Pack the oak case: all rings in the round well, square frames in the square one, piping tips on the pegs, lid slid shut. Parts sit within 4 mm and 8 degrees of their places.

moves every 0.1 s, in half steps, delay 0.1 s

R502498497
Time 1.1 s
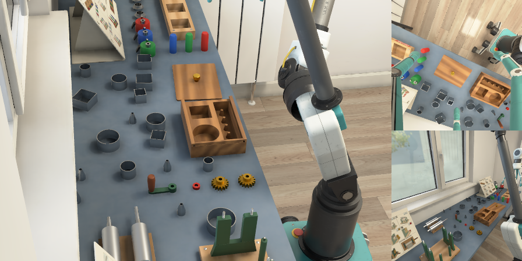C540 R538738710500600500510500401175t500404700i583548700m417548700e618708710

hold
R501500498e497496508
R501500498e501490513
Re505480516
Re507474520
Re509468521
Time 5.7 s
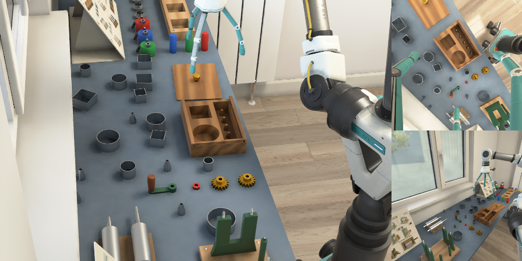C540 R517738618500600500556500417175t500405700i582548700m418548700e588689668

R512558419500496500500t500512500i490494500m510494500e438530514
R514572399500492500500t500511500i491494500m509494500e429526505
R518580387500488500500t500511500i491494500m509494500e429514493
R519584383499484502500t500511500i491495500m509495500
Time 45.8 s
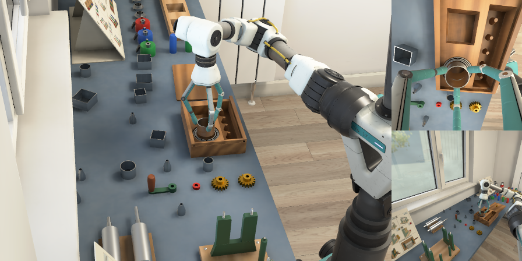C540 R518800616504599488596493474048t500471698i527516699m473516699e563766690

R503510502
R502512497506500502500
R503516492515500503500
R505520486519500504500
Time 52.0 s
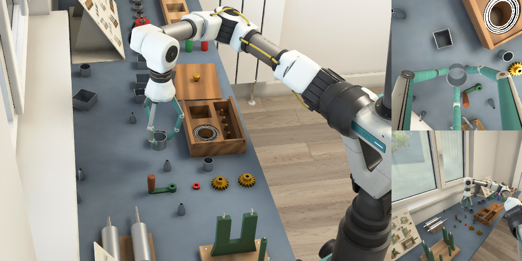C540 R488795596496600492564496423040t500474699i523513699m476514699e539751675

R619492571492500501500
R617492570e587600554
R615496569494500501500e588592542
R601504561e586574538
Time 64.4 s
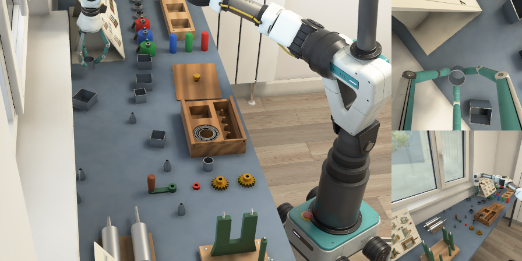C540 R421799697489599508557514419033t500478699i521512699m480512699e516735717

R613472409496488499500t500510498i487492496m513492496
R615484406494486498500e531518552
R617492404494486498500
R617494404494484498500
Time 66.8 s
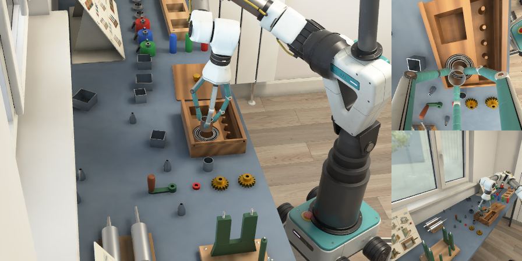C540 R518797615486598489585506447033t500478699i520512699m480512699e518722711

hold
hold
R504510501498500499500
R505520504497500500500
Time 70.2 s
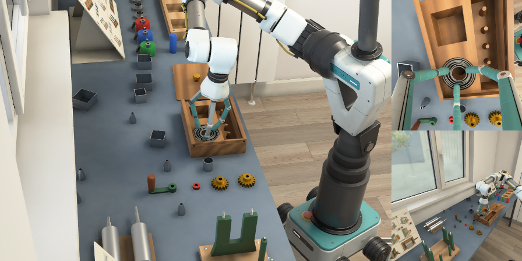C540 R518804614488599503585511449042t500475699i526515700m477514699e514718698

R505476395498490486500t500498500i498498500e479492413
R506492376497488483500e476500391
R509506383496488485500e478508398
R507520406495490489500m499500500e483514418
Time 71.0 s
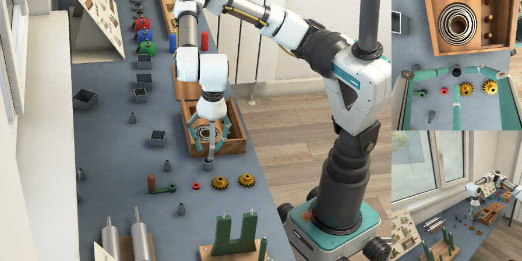C540 R520804588500600500590500457042t500473699i524513700m476514699e509718675

hold
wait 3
R502500501
hold
R500500500
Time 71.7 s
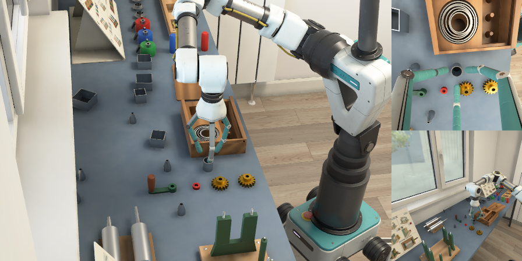C540 R520804588500600500591500458042t500473699i524513700m476514699e509719675

hold
hold
hold
R504516501
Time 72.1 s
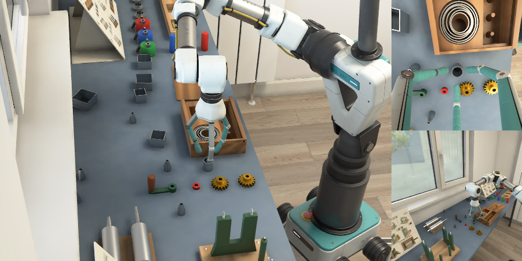C540 R520805588500600500591500458042t500473699i524513700m476514699e509719675

R506534502502502501500t500502500i498499500m502499500
R506544502t500503500i495497499m505497499
R506538499t500501500i498500500m501499500
R504524498t500503499i496498499m503498499
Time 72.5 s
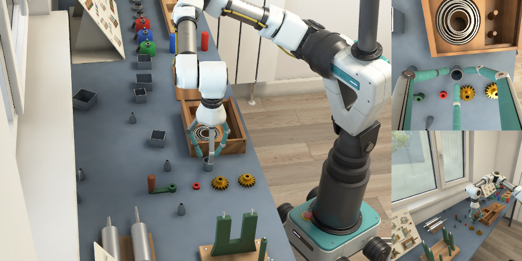C540 R520810588500600501590500457036t500475699i521512699m479512699e509720674

R503512500t500500501i501501500m499501500
Rt500499501m499501501
Rt500501501i499499501m501500501
Rt500506500i497498501m503498501
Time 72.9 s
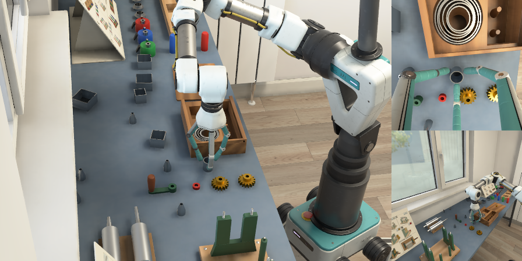C540 R520812588500600501590500457036t500475700i521512699m479512700e508721674

Ri496498500m504497500
Rt500501500i499499500m501499500
Rt500505498i493496498m507496498
Rt500509497i489493496m511494496
R503492500t500507498i491495497m509495497
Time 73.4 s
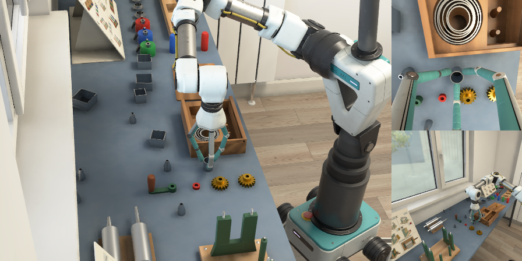C540 R520812588500600500590500457026t500481699i517510699m482510699e508721674

R503472500t500507498i490495497m510494497e500498510
R502442504497500500500e505490524
R503410517493500500500t500508498e511484545
R501392536490500500500i490494497m510493497e516482573
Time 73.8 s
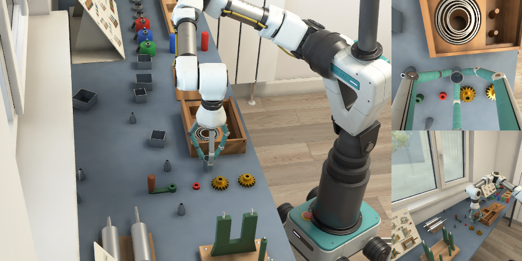C540 R520807588500600500590500457025t500481699i516509699m483510699e509719676

R499398569486500499500
R499420600484500498500i489494496m511493496
R497450626484500498500t500509498i488493496m513492496
R496478631486500499500t500510497i487492495m514491495e538558666
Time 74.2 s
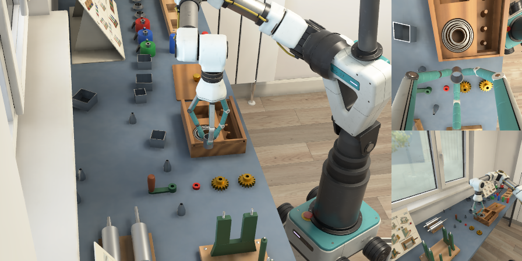C540 R519792599500600491590496457025t500482699i516509699m483510699e513719698

R497510606488500499500e533566635
R500534572e522560592
R501534536e509542549
R503522512500500500500e504522522
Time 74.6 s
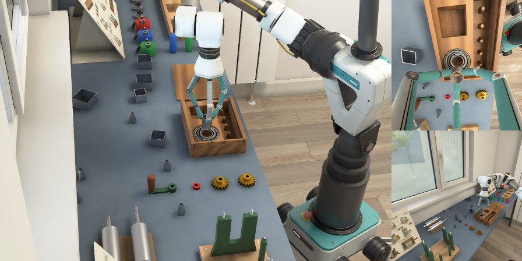C540 R518794615501599485590492457025t500482699i516509699m483510699e517728715

hold
hold
hold
hold
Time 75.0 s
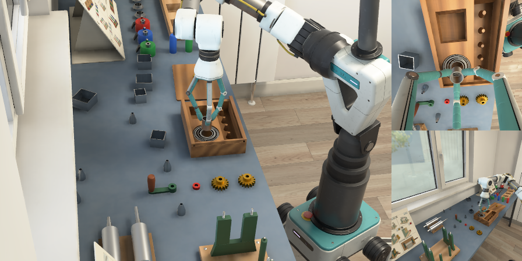C540 R518796616501599485590492457025t500482699i516509699m483510699e518729716

R503510502
R505522504
R505526504
R504520501i486493496
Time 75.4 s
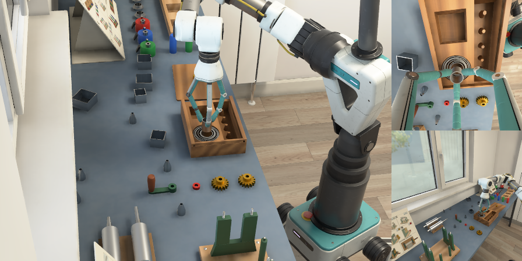C540 R519799617501599485590492457025t500482699i516509699m483510699e517730716

R504512501
R503510502
R502508504
R503508502
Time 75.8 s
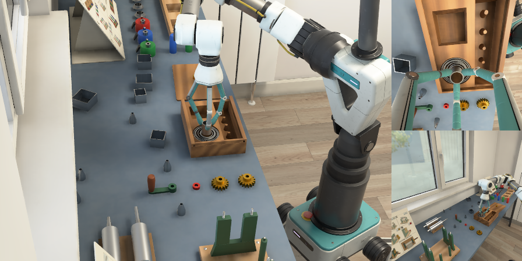C540 R519801617501599485590492457025t500482699i516509699m483510699e517730717

R502512497509500501500
R503518490519500501500
R500522483526500502500
R498524479526500502500
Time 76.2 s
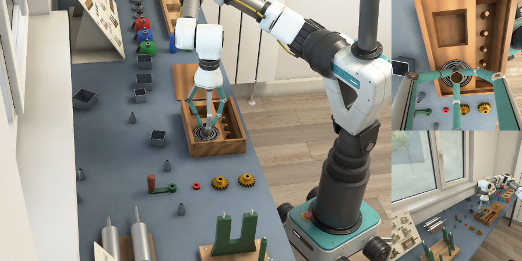C540 R518804617501600492590496457025t500482699i516509699m483510699e515727711

R499518484
R501510491t500507498i490494496m511493496
R502504497503500500500t500502499i497498499m504498499
Rt500499500i500501500m499500500
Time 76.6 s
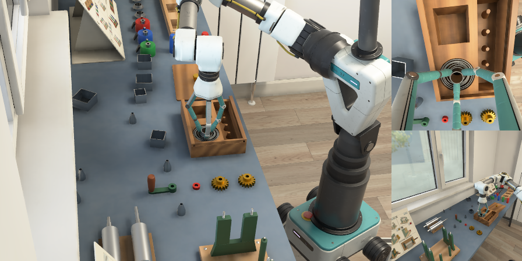C540 R518807615500600500590500457026t500481699i516509699m483510699e513725704

Rt500499500i501501500m499501500
Rt500499500i502501500m498501500
Rt500498500i502502500m498501500
Rm497502501
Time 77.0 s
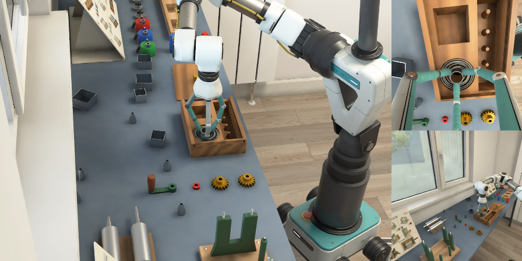C540 R518807615501600500590499457029t500479699i517510699m481511699e513725703

R503500500i502502501m497502501
Ri502502501
Ri502501501m497502501
Ri502501501m497502501
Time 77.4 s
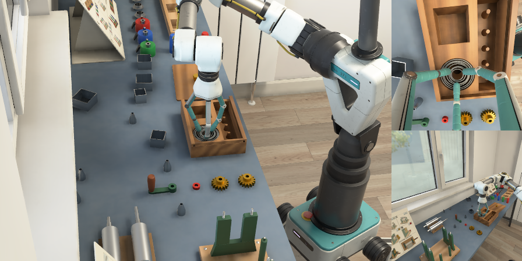C540 R518807615501600500590499457031t500478699i518511699m480511699e513725703

Ri503501501
hold
hold
hold
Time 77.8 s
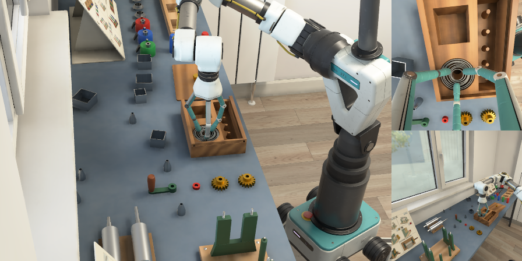C540 R518807615501600500590499457032t500478699i519511699m479512699e513725703

R491480506e503508517
R472462514t500498500i505503501m495503501e507508525
R438458531500504503500t500491500i509505500m491505500e510516537
R404468547502508504500t500486500i511506499m490506499
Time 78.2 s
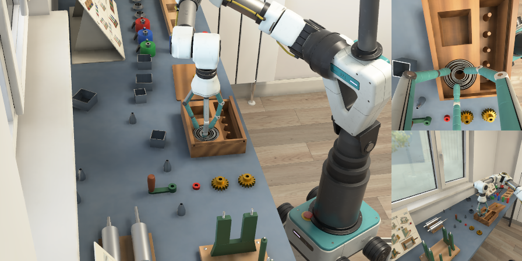C540 R514803617501600500590499456043t500474699i524514700m474515700e514726706

R380486559502512507500t500483500i513507499m488507499
R370498563502516507500t500484501i514508500m487507500
R369502565503520510500t500489500m491505500
R369502565503524510500e505522524
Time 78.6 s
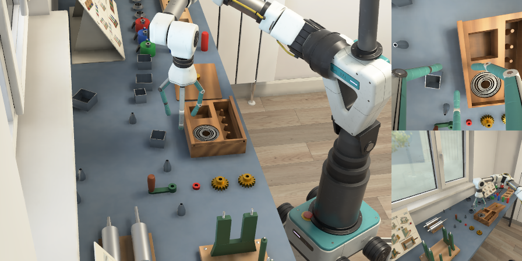C540 R493801627498600501586502449081t500453700i541524700m459524700e516728712

R369502565503524512500e503520517
R369504565503526512500e499520509
R370504563503526512500
R370504563502526511500
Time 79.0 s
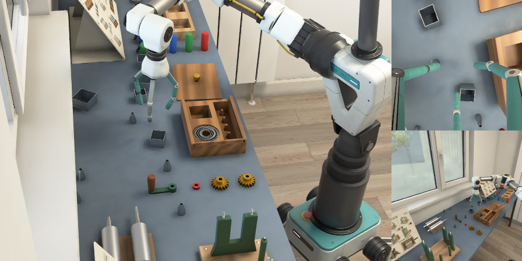C540 R471802637493600503578508438084t500452699i542524700m458524699e516731715

R370502563502524511500
R370502563502524511500
R370502563502524514500e483510475
R370504563501522513500
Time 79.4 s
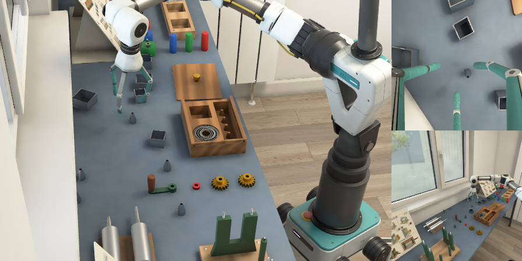C540 R449803647488599505568512428084t500452699i542524700m458524699e515731713

R370504563501522513500
R372506563500520510500
R386508555501514508500
R407510546
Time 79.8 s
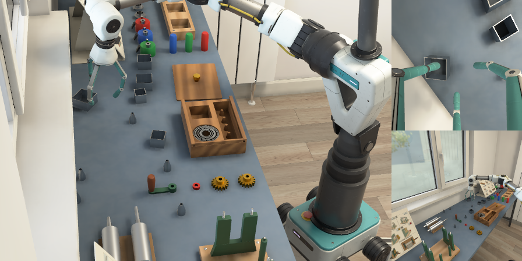C540 R427805658484599507559515420084t500452699i542524700m458524699e511733706

R440508531501504506500
R471502516
hold
hold
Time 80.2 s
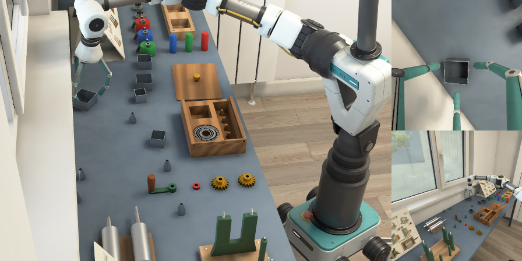C540 R419806661483598507557516419084t500452699i542524700m458524699e510733702

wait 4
R506496499
hold
hold
hold
R500518503
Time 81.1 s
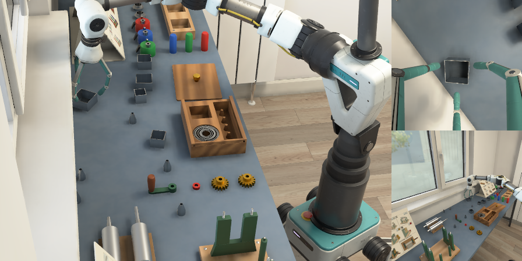C540 R419806661482598507557517419084t500452699i542524700m458524699e510733702

R496536505501500498500
R496542505
R498532503t500502500i498499500m502499500
R502520501t500504500i495497500m505497500
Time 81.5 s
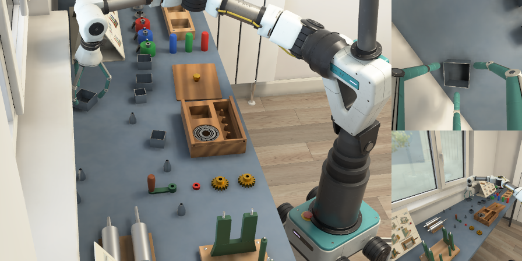C540 R418812662483598508557516420084t500452699i542524700m458524699e509736701

R504512501t500502500i498499500m502499500
hold
hold
hold
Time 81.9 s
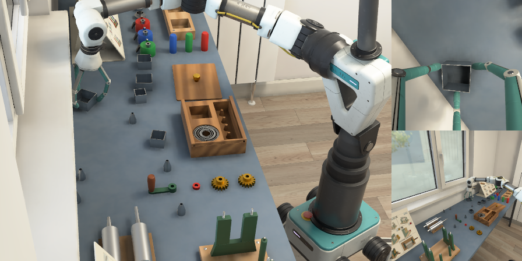C540 R418814662483598508557516419078t500454699i539523700m461523699e509736701

Rt500503500i497498500m502499500
Rt500508500i493496500m507496500
Rt500502500i497498500m503498500
Rt500506499i492495498m508495499
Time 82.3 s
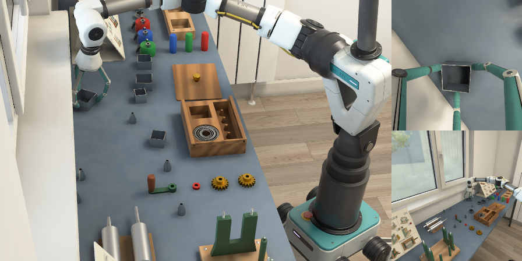C540 R418814662483598508557516419071t500458699i536522700m465520699e509736701

Rt500511498i486490497m513493497
Rt500514498i483489497m515491497
Ri484488496m513493497
R506492499
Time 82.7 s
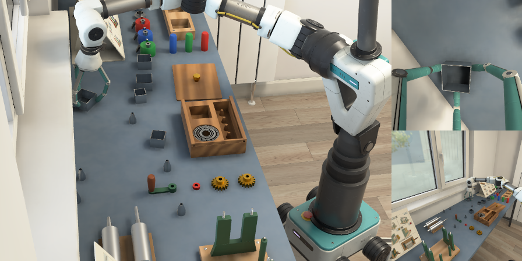C540 R418814662483598508557516419065t500460699i534522699m469518699e509736701

R514488498m511494498
R536486494i485487497
R564488490
R584492487
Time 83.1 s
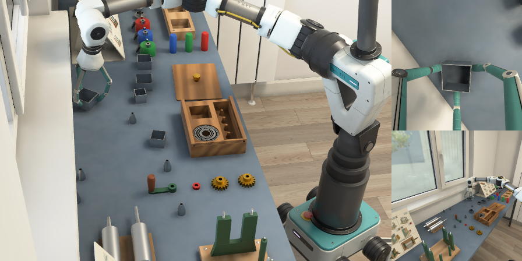C540 R422813662483598508557517419065t500459699i534521699m469518699e510735705

R587494486i486486497
R564500490
R538504495
hold
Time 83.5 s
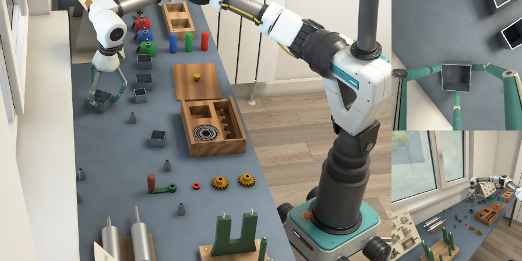C540 R433813660482598508557517420065t500459699i535521699m470518699e514734713

R506502499t500510499i489489498m507495499
Rt500503500i496496500m502498500
Rt500499500i501500500m499500500
Rt500499500i501501500m499501500
